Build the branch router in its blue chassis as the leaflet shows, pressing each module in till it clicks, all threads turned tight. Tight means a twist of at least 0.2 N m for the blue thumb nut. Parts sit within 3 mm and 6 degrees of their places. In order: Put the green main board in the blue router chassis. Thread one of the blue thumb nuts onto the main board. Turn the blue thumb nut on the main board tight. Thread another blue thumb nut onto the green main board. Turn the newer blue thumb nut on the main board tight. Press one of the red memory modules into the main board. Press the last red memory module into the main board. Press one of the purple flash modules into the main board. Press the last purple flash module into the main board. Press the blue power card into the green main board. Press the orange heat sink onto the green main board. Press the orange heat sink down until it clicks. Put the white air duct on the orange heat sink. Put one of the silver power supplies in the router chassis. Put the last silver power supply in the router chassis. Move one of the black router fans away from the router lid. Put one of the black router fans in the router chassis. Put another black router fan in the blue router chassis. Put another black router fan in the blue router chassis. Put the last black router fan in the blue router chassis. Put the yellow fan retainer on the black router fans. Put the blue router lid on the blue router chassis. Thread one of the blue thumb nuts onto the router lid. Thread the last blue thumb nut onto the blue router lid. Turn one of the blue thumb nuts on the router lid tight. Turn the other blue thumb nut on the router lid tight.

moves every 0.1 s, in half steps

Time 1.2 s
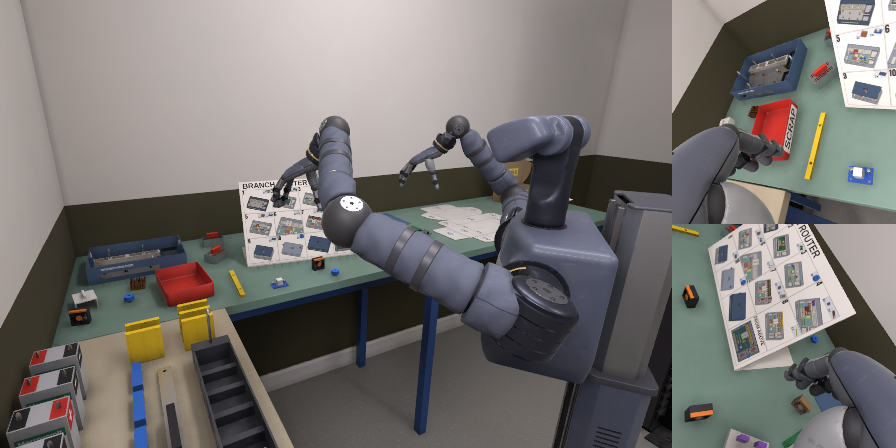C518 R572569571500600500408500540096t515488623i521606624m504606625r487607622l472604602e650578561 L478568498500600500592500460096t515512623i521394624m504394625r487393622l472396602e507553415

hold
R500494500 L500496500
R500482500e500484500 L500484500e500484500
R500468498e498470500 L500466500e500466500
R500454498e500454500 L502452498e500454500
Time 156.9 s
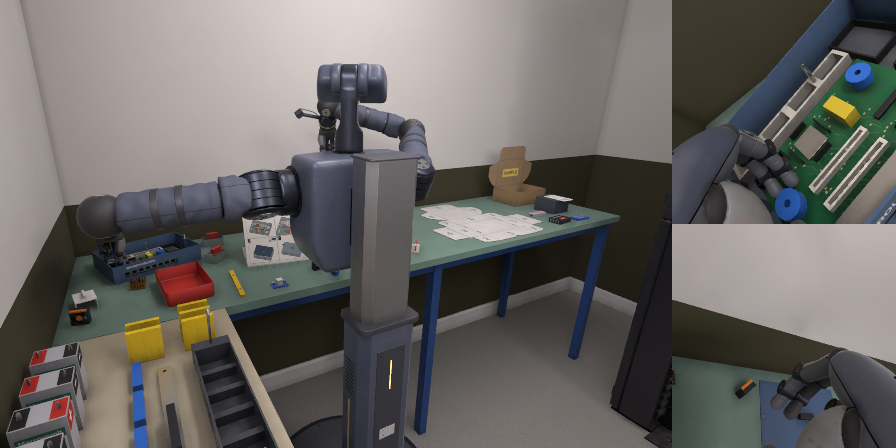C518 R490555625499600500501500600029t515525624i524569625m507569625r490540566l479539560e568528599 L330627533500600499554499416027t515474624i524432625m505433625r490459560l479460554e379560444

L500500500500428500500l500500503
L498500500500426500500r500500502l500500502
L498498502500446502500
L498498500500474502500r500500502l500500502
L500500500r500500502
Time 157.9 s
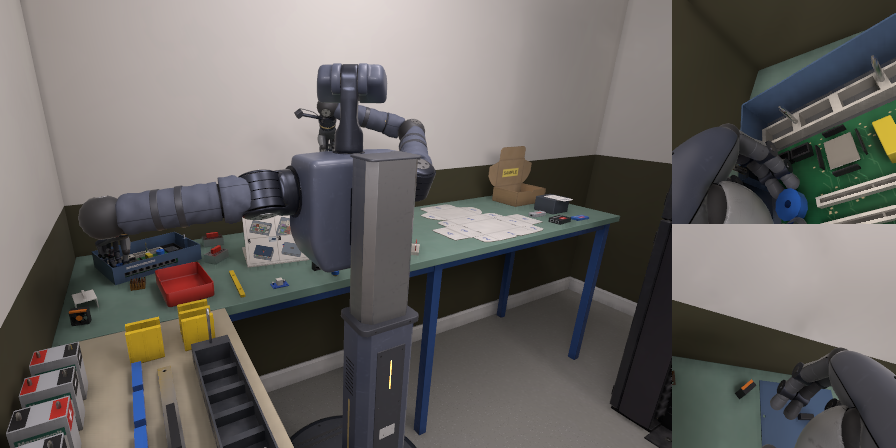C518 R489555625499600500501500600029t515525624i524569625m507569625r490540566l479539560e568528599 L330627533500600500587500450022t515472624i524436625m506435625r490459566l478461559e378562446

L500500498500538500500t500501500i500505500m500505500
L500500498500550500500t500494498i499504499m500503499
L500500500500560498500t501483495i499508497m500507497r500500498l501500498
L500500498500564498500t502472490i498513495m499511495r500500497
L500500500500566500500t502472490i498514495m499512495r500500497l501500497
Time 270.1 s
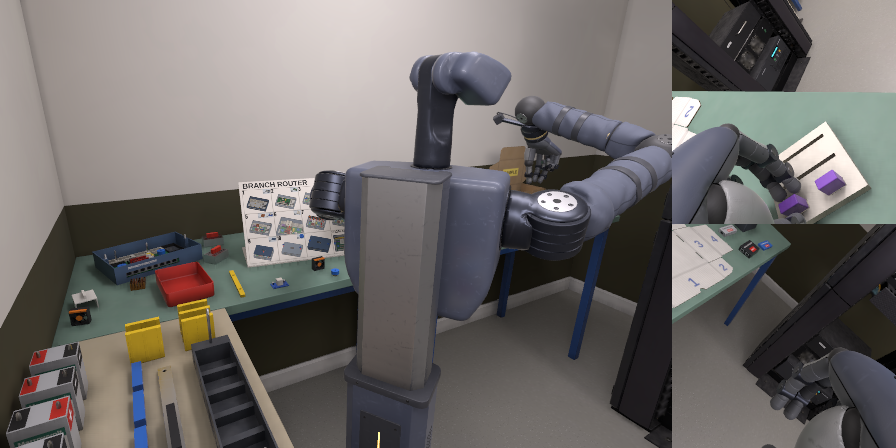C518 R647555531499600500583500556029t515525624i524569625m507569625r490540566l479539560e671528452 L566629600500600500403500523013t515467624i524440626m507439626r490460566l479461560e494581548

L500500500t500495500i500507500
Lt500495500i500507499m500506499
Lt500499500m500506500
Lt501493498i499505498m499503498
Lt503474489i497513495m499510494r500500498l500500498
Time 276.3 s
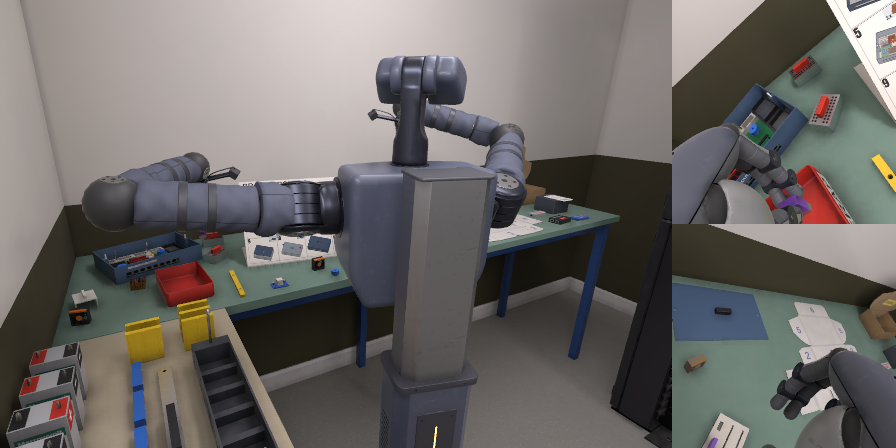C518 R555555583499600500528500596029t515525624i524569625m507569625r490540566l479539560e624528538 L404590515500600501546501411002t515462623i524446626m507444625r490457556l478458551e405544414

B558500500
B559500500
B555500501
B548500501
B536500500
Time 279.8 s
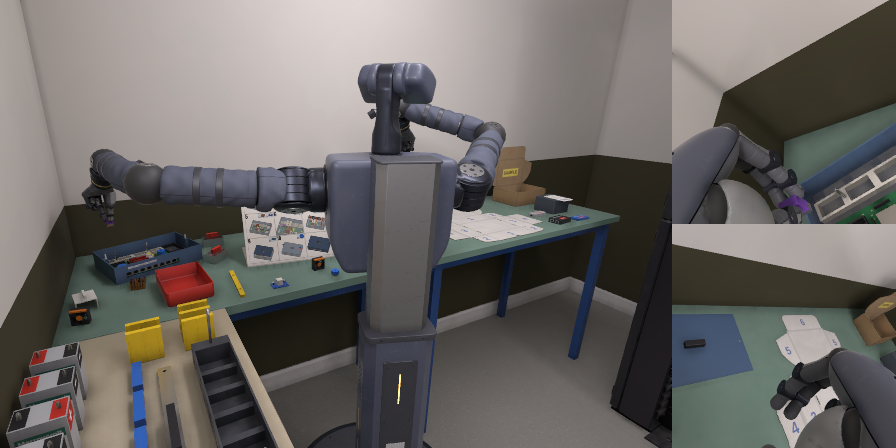C518 R560555617499600500536500593029t515525624i524569625m507569625r490540566l479539560e625528565 L321593540497600504575504434002t515462623i524445626m507444625r490457556l478458551e395547464

L488584497
L498580500
L502566500
L502548500
L502526500
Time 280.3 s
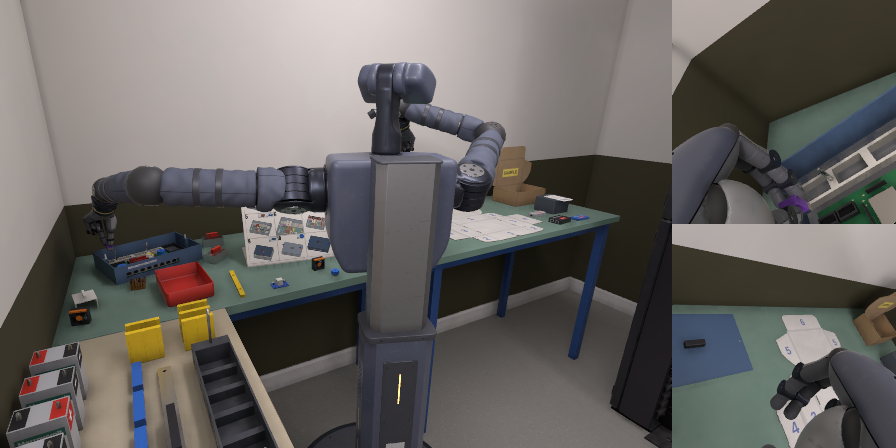C518 R560555617499600500536500593029t515525624i524569625m507569625r490540566l479539560e624528565 L319612540496600504576505435002t515462623i524445626m507444625r490457556l478458551e394549466

hold
hold
hold
hold
L500520502500496502500
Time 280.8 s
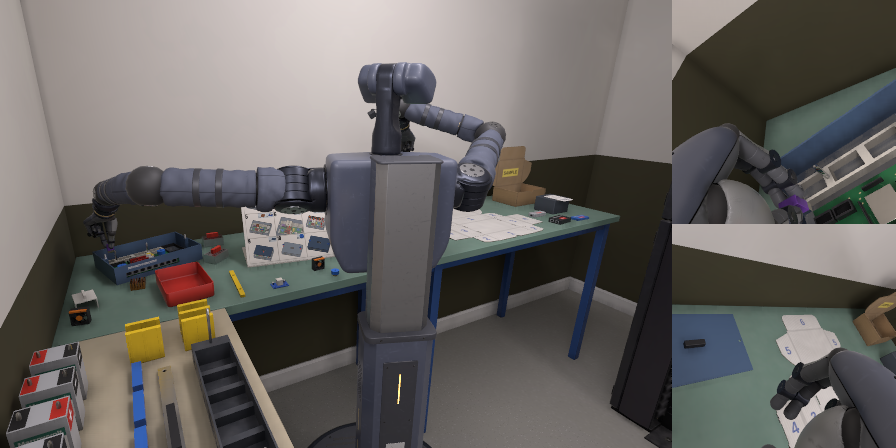C518 R560555617499600500536500593029t515525624i524569625m507569625r490540566l479539560e624528565 L319613540496600504576505435002t515462623i524445626m507444625r490457556l478458551e394549466

L500540504500494502500
L502546504500496500500
L500538500
L500526500
L500516500t508458474i493527485m497523485
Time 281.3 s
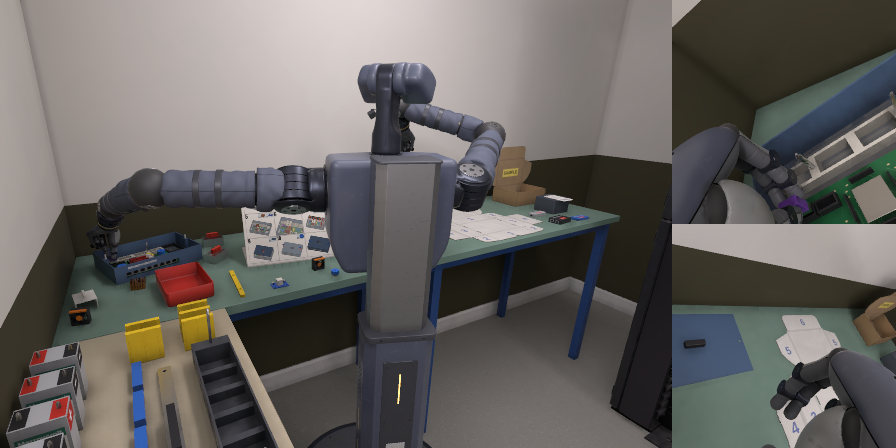C518 R560555617499600500536500593029t515525624i524569625m507569625r490540566l479539560e624528565 L320623541496600503577505437002t515462623i524445626m507444625r490457556l478458551e394551469

hold
hold
L502502500
hold
L500502500
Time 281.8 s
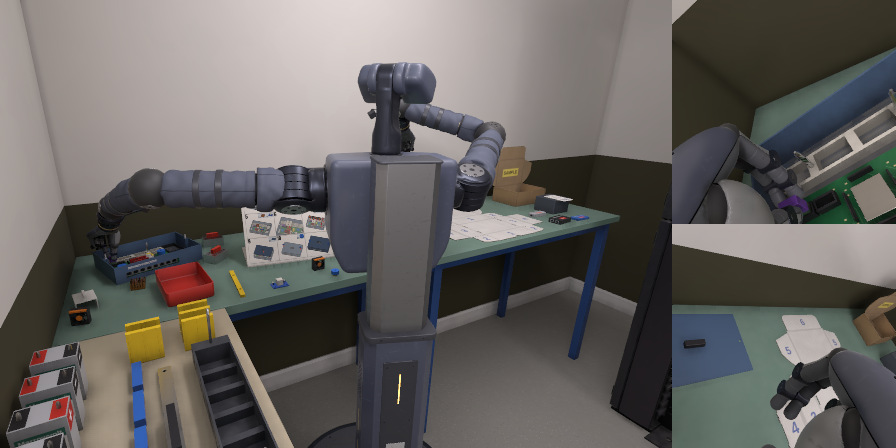C518 R560555617499600500536500593029t515525624i524569625m507569625r490540566l479539560e624528565 L320623540496600503577506437002t515462624i524446626m507444625r490457556l478458551e393551469

L500508500
L500514500
L500520500
L502526500
L500532500
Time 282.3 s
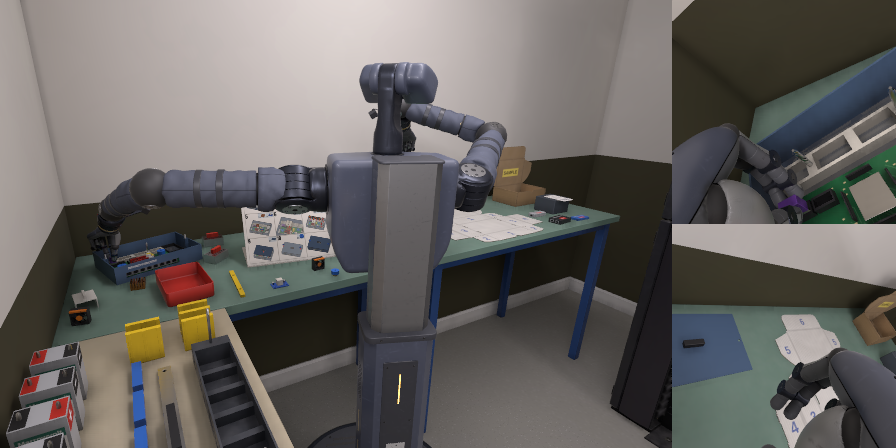C518 R561555617499600500536500593029t515525624i524569625m507569625r490540566l479539560e624528565 L320625540495600504578507437002t515462624i524446626m507444625r490457556l478458551e393552470

L500536500
L500540500496500498500t507457472i494525487m497522487
L502540502
hold
hold
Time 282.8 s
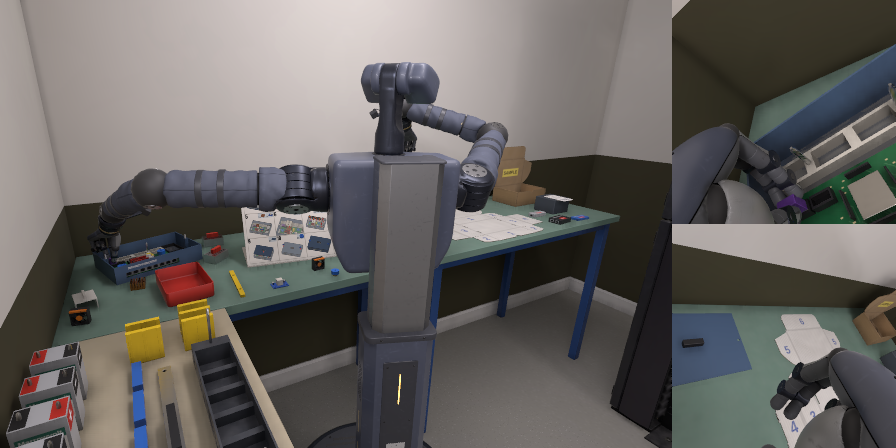C518 R562555616499600500536500593029t515525624i524569625m507569625r490540566l479539560e625528565 L320626540494600505578507438002t514461623i523445626m507444625r490457556l478458551e393552471

L500528502
L500516502
L500504502
L500494500
L500492500
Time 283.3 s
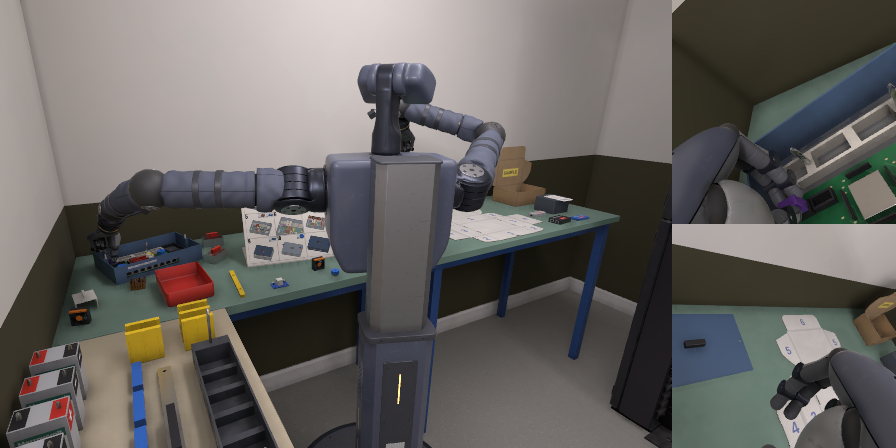C518 R560555617499600500536500593029t515525624i524569625m507569625r490540566l479539560e624528565 L319625540496600503578505437002t514462623i523445626m507444625r490457556l478458551e393552470

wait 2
Lt505466483i496520491m498518490
Lt502487496i499507498m499506497
Lt500501500i500499500m500499500
Lt500502500i501498500m501498500
Lt500502499i500497499m501497499
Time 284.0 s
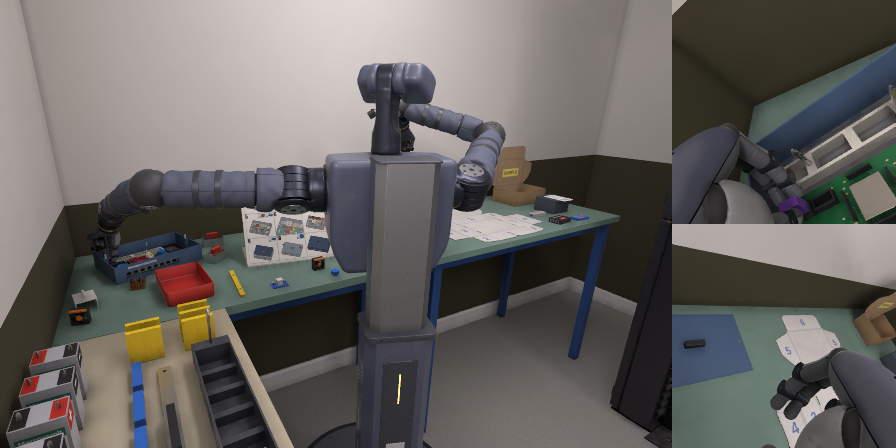C518 R560555617499600500536500593029t515525624i524569625m507569625r490540566l479539560e624528565 L319625540496600503578505437007t514464624i523443626m507442626r490457556l478458551e393551470

Lt500503499i500496499m500496499
L502500500t501504500i500495500r500501504l501502503
Lt501503501i500497500m499498500l501503504
L500496500t501501501r500502507l500501503
L500472500r500501503l501502503
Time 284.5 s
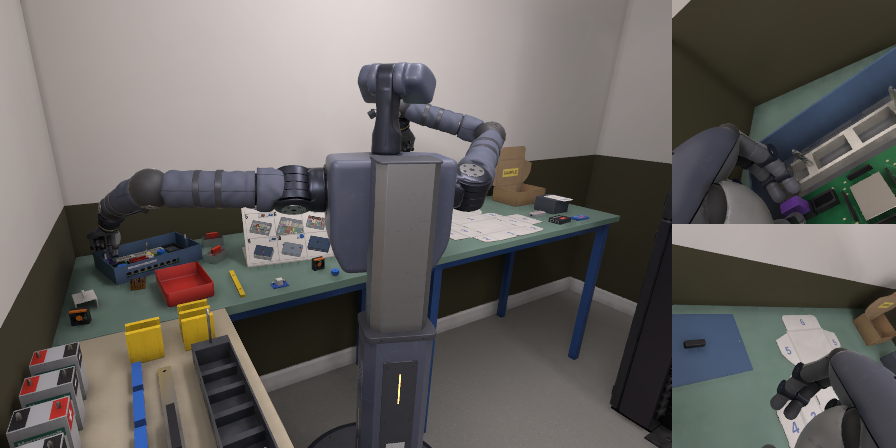C518 R560555617499600500536500593029t515525624i524569625m507569625r490540566l479539560e624528565 L319624540496600503578505437015t515468624i523438626m506438625r490459560l478460554e393551470

L502440500r500500502l501502503
L502404498r500500502
L502380500l500500502
L504368500r500500502e505494480
L516374503500504500500r500500502
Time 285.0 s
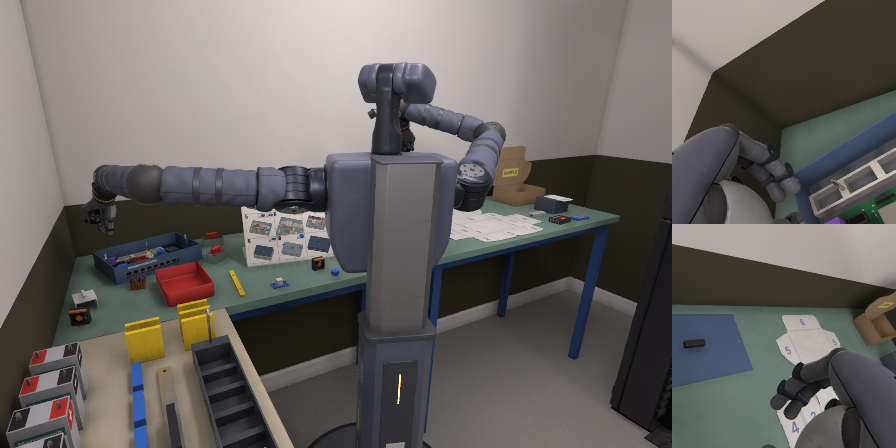C518 R560555617499600500536500593029t515525624i524569625m507569625r490540566l479539560e624528565 L320598540495600503578505437014t515468624i523438625m506438625r490459564l479462558e395548464

L553404510500518500500r500500502l500500501
L595440518498532500500
L623470522498538500500l501499501
L633488525498542500500
L639500527498544500500
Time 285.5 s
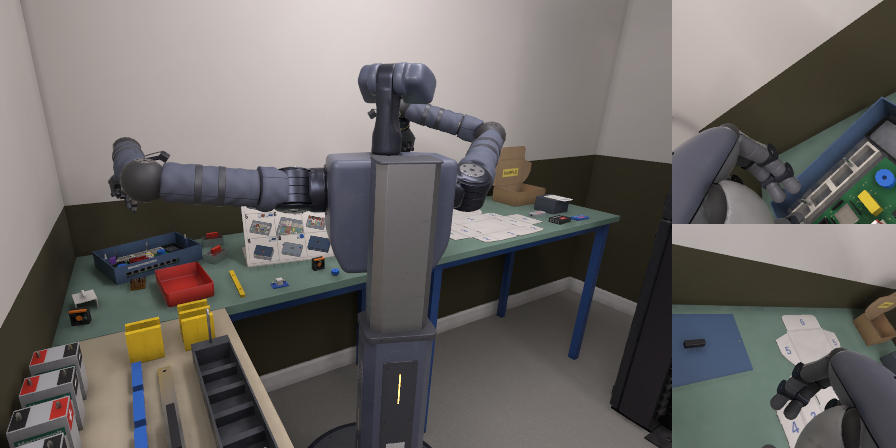C518 R560555617499600500536500593029t515525624i524569625m507569625r490540566l479539560e624528565 L344583545495600503558505419014t515468624i523438625m506438625r490459566l479461559e398543454

L640504529498546498500
L642506529498546498500
L643504527498546498500e503506492
L645504527498546498500
L644504529498546498500
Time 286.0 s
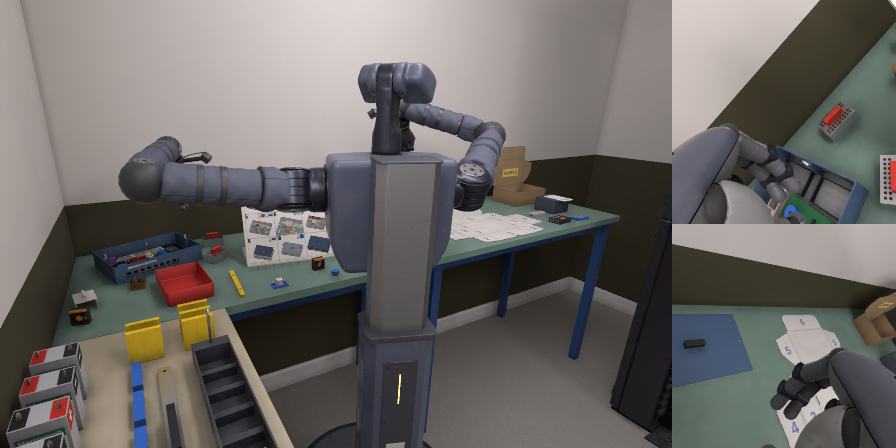C518 R560555617499600500536500593029t515525624i524569625m507569625r490540566l479539560e624528565 L382583553495600503520504402014t515468624i523438625m506438625r490459566l479461559e400542449

L644504529496546498500
L644502529496546498500
L644502529498546498500
L643502527498546498500
L643502527498544498500
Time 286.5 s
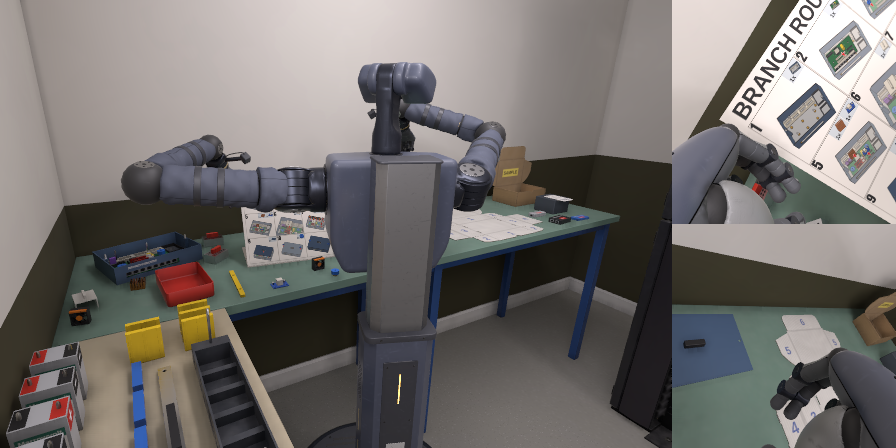C518 R560555617499600500536500593029t515525624i524569625m507569625r490540566l479539560e624528565 L420583561496600502478501402014t515468624i523438625m506438625r490459566l479461559e396546460

L643500527498544498500
L641500527498544498500
L641502527498544498500
L641502527498546498500e507546641
L640500529500546500500e522538648
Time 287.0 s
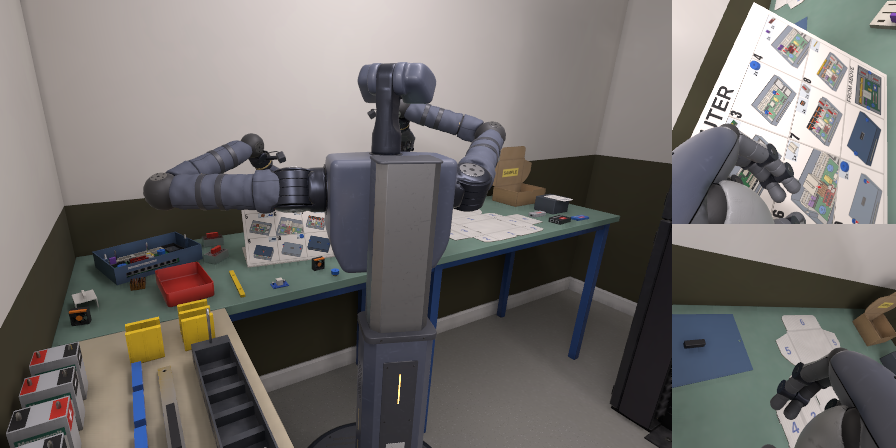C518 R560555617499600500536500593029t515525624i524569625m507569625r490540566l479539560e624528565 L458583568498600501440500420014t515468624i523438625m506438625r490459566l479461559e393558492

L641498527500544500500
L643498527498544498500
L643500527498544498500
L643500527500544498500
L641500525500546498500
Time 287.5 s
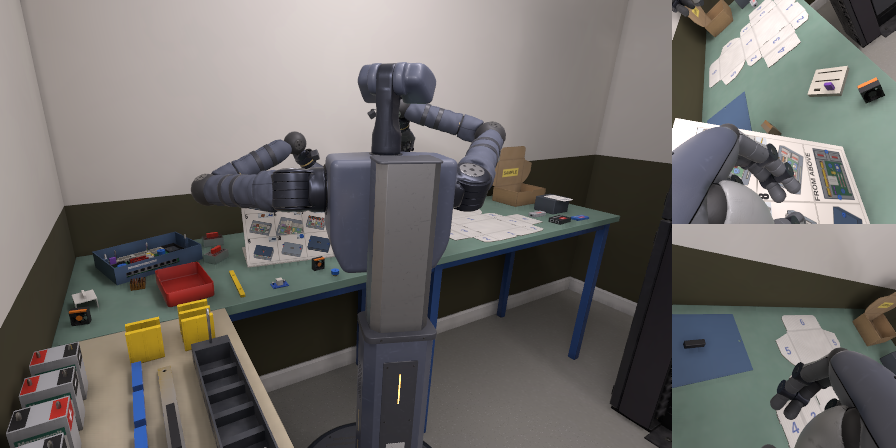C518 R560555617499600500536500593029t515525624i524569625m507569625r490540566l479539560e624528565 L495583576499600501413499450014t515468624i523438625m506438625r490459566l479461559e409565532

L641500525500546500500e605504609
L643500525500544500500e614494598
L643500525500544498500
L641498527500544498500
L641500527500544498500
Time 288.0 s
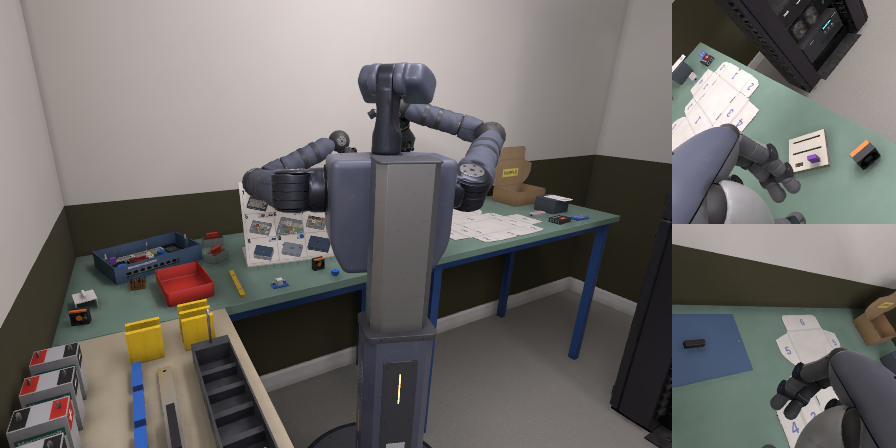C518 R560555617499600500536500593029t515525624i524569625m507569625r490540566l479539560e624528565 L533583584499600500400499490014t515468624i523438625m506438625r490459566l479461559e442565557

L637506525500544498500
L627518522500540498500
L597544518500530496500
L563570514500520496500e556516502
L528588508502510498500e518516499
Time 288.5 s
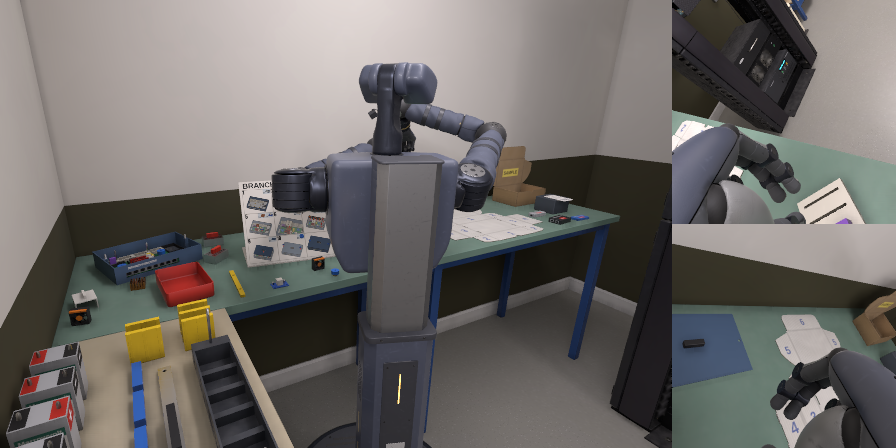C518 R561555617499600500536500593029t515525624i524569625m507569625r490540566l479539560e624528565 L563592589499600499403500522014t515468624i523438625m506438625r490459566l479461559e472566564

L506590504e498530496
L498592502e491546491
L498588500
L500572500
L500552500
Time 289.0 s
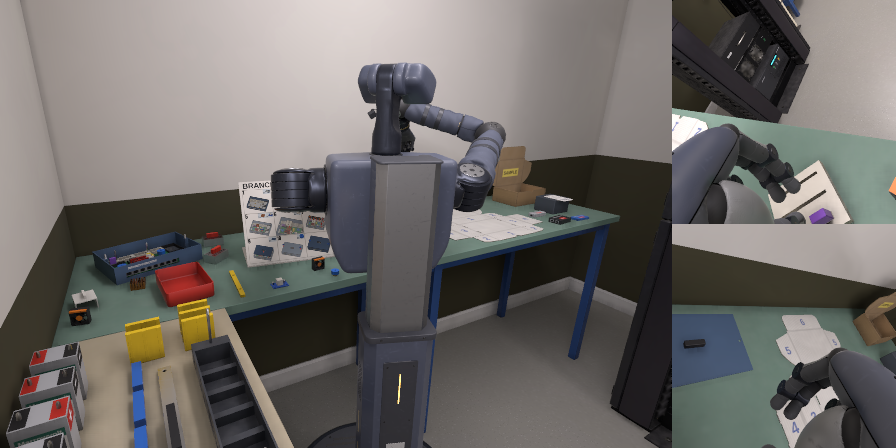C518 R560555617499600500536500593029t515525624i524569625m507569625r490540566l479539560e624528565 L564615590500600500403500524014t515468624i523438625m506438625r490459566l479461559e471576562

L498526500
hold
hold
L500500500
L500504500t500501500i500499500m500499500
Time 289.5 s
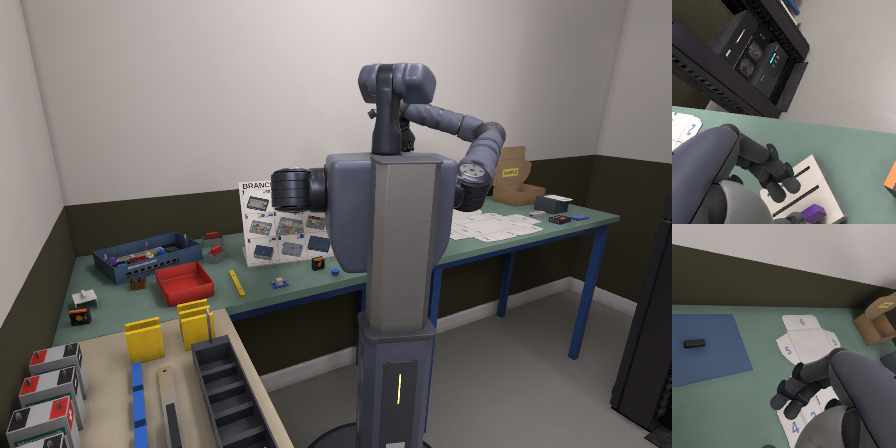C518 R560555617499600500536500593029t515525624i524569625m507569625r490540566l479539560e624528565 L563619590500600501403500524014t515468624i523438625m506438625r490459566l479461559e471578562

L500522500498500500500
L500542502
L500548502t500501500
L500538500
L500522500
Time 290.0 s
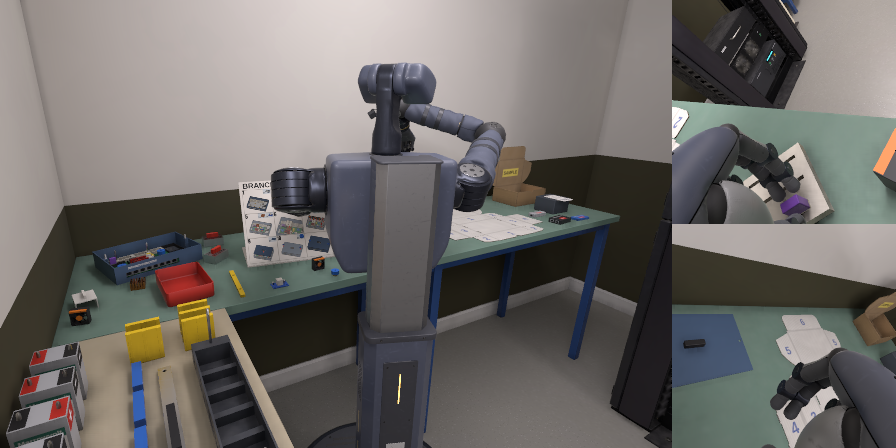C518 R560555617499600500536500593029t515525624i524569625m507569625r490540566l479539560e624528565 L563629590500600499403500524017t515469624i523438625m506437625r490459566l479461559e472583560

hold
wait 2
Lt500496500i500505500m500504500
hold
Lt500496500i500506500m500504500
Lt500496500i500506500m500504500
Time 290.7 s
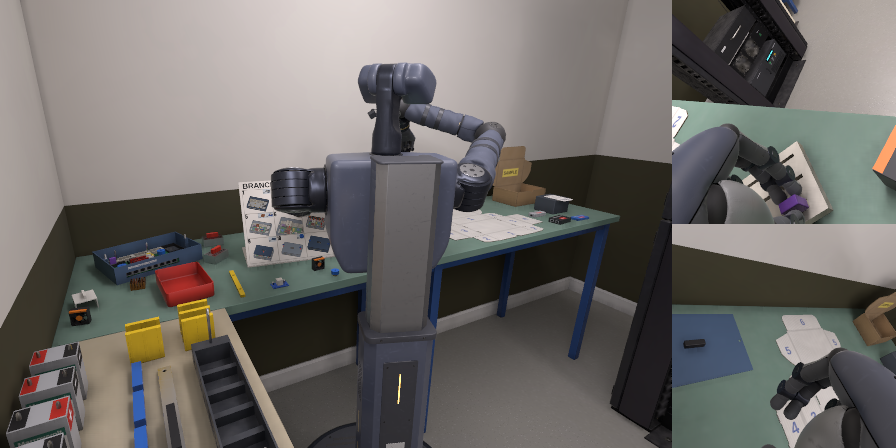C518 R560555617499600500536500593029t515525624i524569625m507569625r490540566l479539560e624528565 L563629590500600500403500524009t515466624i523442626m506441625r490459566l479461559e472583560

Lt500496500i500506500m500504500
Lt500501500i500501499m500505500
Lt501491497i499506497m500503498
Lt503472488i497514494m499511494r500500498l500500498
Lt506457476i495522490m499517489r500500497
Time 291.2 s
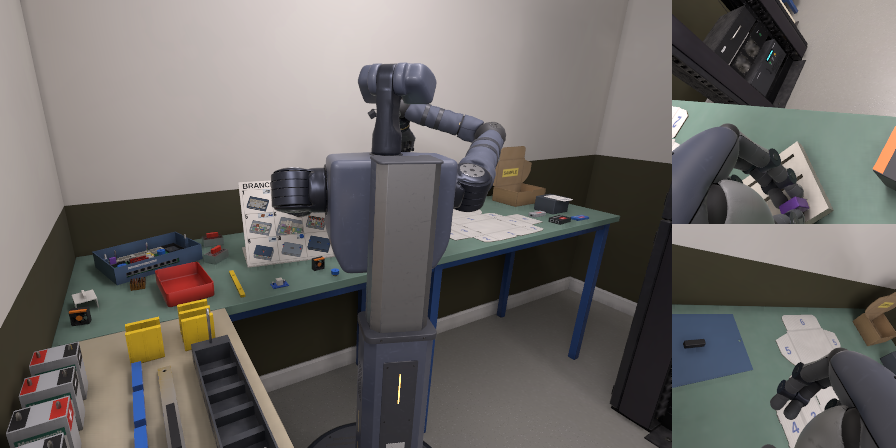C518 R560555617499600500536500593029t515525624i524569625m507569625r490540566l479539560e624528565 L563629590500600500403500524004t515464624i524445625m506444625r490459565l479461559e472583560

Lt507455472i494524488m498520487l500500497
L500494500i493525487m499521487r500500497
L500484500i494526486r500500497l501499498
L500470500t507458473l501499498
L500458500r500500497l501499498
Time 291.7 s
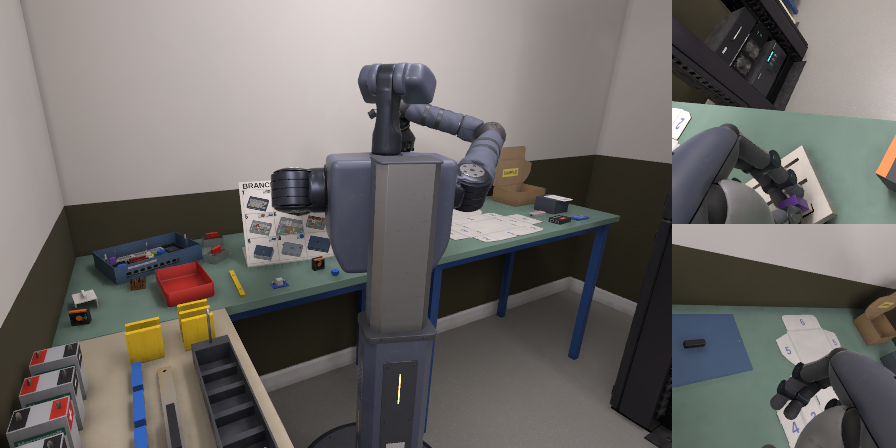C518 R560555617499600500536500593029t515525624i524569625m507569625r490540566l479539560e624528565 L563626590500600500403500524002t514462623i524445626m507444625r490459561l479460555e472582561

L500456498e497470510
L500462498r500499497l500500498
L500474500
Lm498522486r500499498l500500498
hold
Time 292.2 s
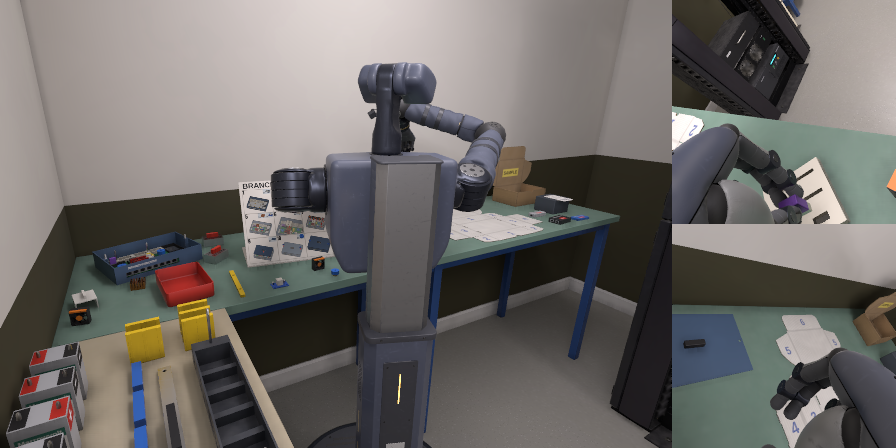C518 R560555617499600500536500593029t515525624i524569625m507569625r490540566l479539560e624528565 L564617590500600500403500524002t514462623i524445626m506444625r490459558l479459552e472577562

hold
Lr499499499l500499499
L500496500
L500470500
L500440500
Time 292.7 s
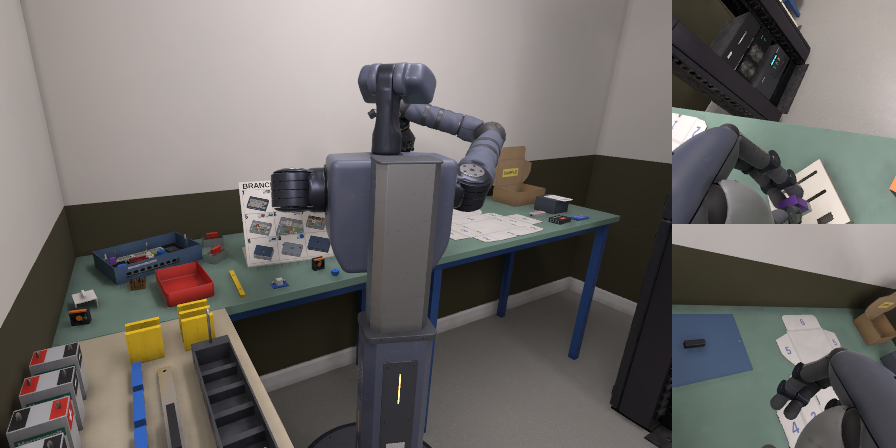C518 R560555617499600500536500593029t515525624i524569625m507569625r490540566l479539560e624528565 L563613590500600500403500524002t514462623i524445626m506444625r490458556l478458551e472576562

L500404498
L498380498e499422514
L486372497500496500500e483410511
L464384494500488500500e466422506
L425420487500476500500e420454495
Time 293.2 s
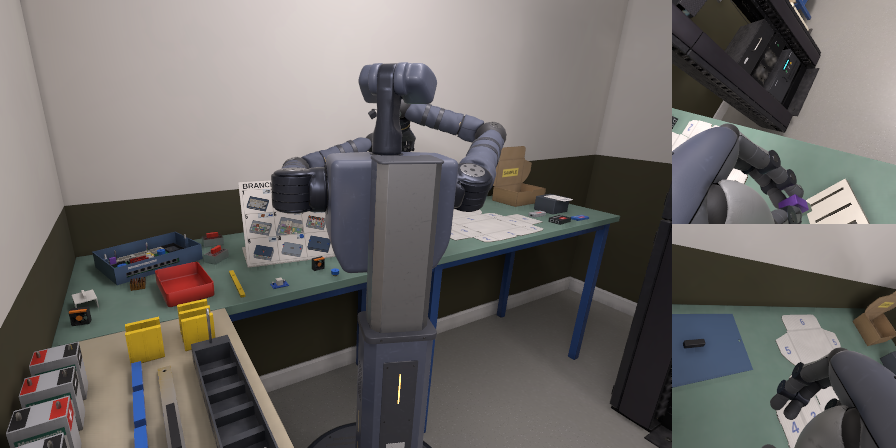C518 R561555617499600500536500593029t515525624i524569625m507569625r490540566l479539560e624528565 L559583589500600500402500518002t514462623i524445626m506444625r490458556l478458551e468557565

Re500500500 L389458481500466500500e379484480
L367484477500460500500e364510465
L365494475500458500500e363508451
L367502475500456500500
L369502475500456502500
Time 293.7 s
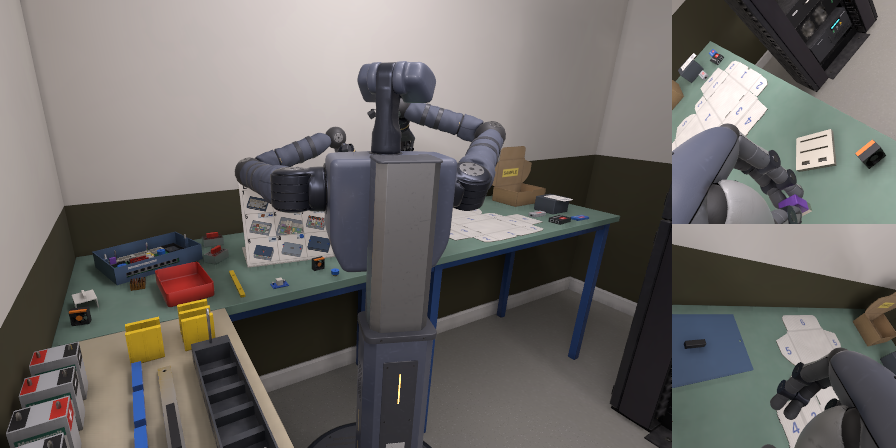C518 R560555617499600500536500593029t515525624i524569625m507569625r490540566l479539560e625528565 L524580583500600501402500479002t514462623i524445626m506444625r490458556l478458551e433557554

L369502475500458502500
L367500477500458502500
L367500477500458500500
L369500475500458500500
L369500475500458502500
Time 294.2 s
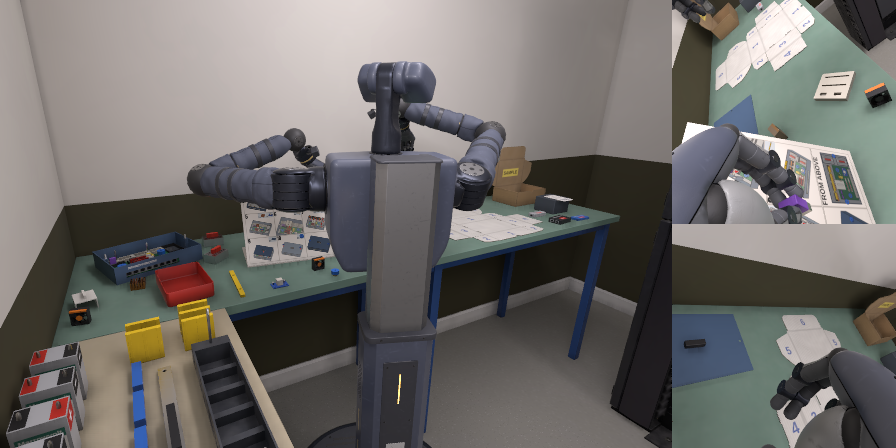C518 R560555617499600500536500593029t515525624i524569625m507569625r490540566l479539560e625528565 L488580576500600502418501443002t514462623i524445626m506444625r490458556l478458551e405558527

L369500475500458502500
L369500475500458500500
L367500477500458500500
L367500477500458500500
L369498477502458500500t508458474r500499499
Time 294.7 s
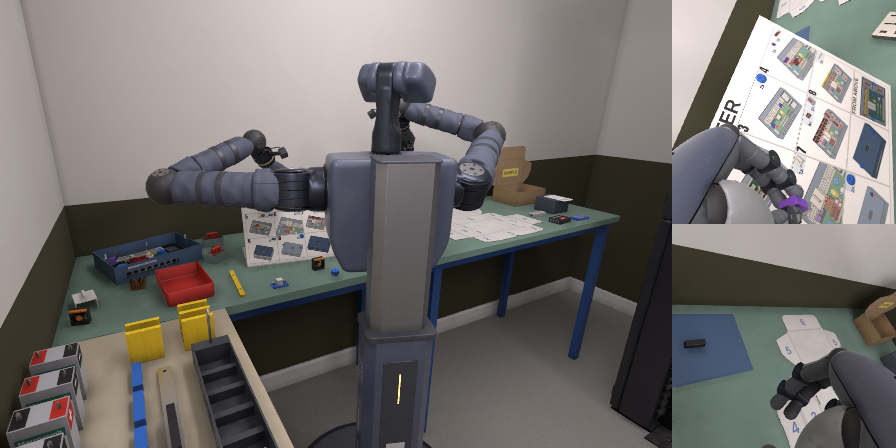C518 R560555617499600500536500593029t515525624i524569625m507569625r490540566l479539560e625528565 L453580569499600502446502416002t514462623i524445626m506444625r490458556l478458551e393555491

L369500475502458502500
L369500475500458502500e503484394
L367500477500458500500e510488408
L367500477502458500500e515490423
L367500477502458500500e516490435
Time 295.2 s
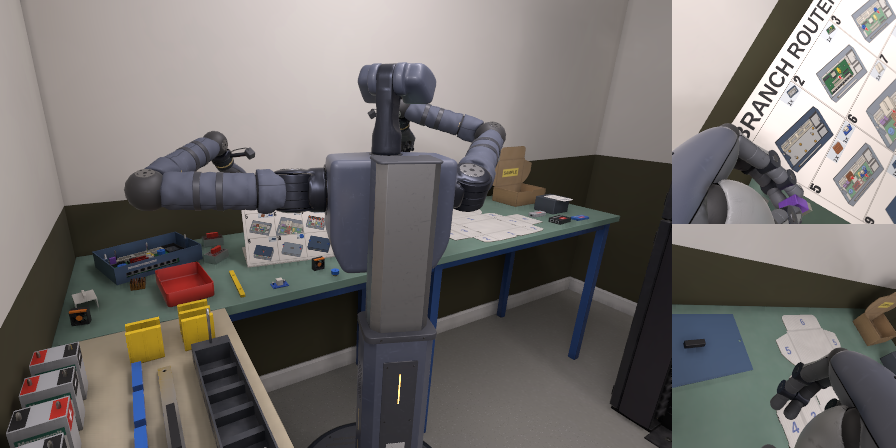C518 R560555617499600500536500593029t515525624i524569625m507569625r490540566l479539560e624528565 L417580562498600503483503402002t515462623i524445626m506444625r490457556l478458551e395551463

L369500475502458500500e516492445
L369498475502458500500e513496459
L369498475502458500500
L369500477502458500500
L369502477500458500500
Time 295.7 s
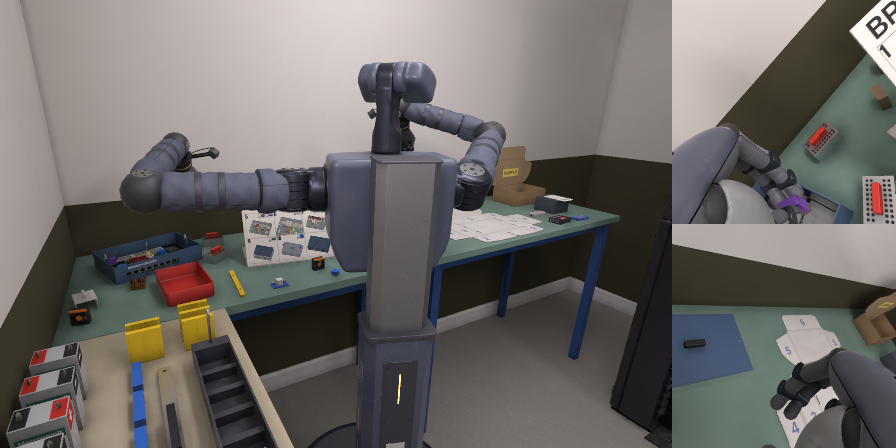C518 R560555617499600500536500593029t515525624i524569625m507569625r490540566l479539560e625528565 L382580555498600504522504403002t515462623i524445626m506444625r490457556l478458551e398549453

L369500477500458500500
L369500477502458500500
L369500477502458500500
L369500477502458500500e490506527
L371500478502458500500e488510535
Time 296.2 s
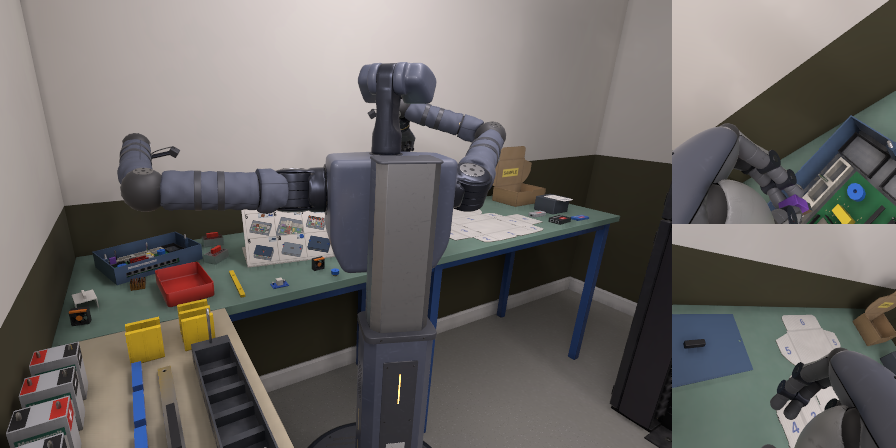C518 R560555617499600500536500593029t515525624i524569625m507569625r490540566l479539560e625528565 L346580548498600505557505418002t515462623i524445626m506444625r490457556l478458551e397549456

L375506480502458500500e487512541
L389526483502464500500
L409548486500470502500
L446570494500482502500
L482586501
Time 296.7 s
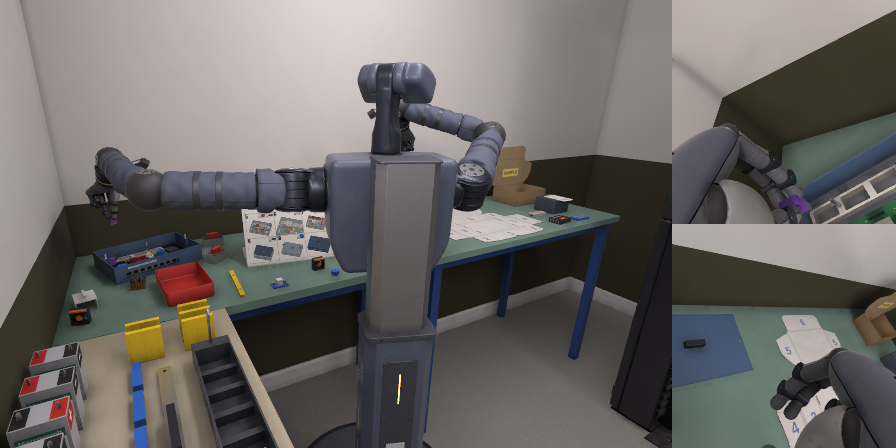C518 R560555617499600500536500593029t515525624i524569625m507569625r490540566l479539560e625528565 L323592544497600505577505436002t515462623i524445626m506444625r490457556l478458551e394551465

L500592504
L504592502
L502592502
L500588500
L500572500
